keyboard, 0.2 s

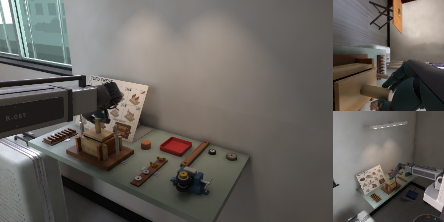R -297 427 980, 6 74 67, -100 2 6, 18, tips 16 28 122, 23 62 123, 6 60 123, -8 29 64, -17 31 57. Base. Camera 597, 1 36 93, 100 -2 0

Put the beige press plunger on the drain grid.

> a1 f1 x15
